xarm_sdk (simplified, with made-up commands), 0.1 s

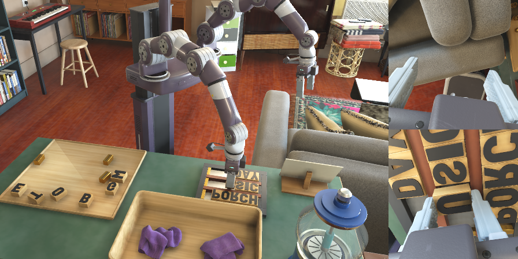R 540 -269 56, -5 9 -99, 48 -87 -10, 49. L 568 235 258, 15 0 -99, 0 -100 0, 94. Base. Camera 1038 -1120 895, -53 66 -54, 77 64 3
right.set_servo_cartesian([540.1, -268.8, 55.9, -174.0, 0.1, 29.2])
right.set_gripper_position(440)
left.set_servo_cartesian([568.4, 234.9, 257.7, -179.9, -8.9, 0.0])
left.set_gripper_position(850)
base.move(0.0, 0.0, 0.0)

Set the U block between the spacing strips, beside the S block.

right.set_servo_cartesian([541.6, -271.1, 50.7, -174.6, 0.1, 29.2])
right.set_gripper_position(358)
left.set_servo_cartesian([568.6, 234.6, 257.7, -179.9, -9.0, 0.0])
base.move(-0.1, -0.1, 0.0)
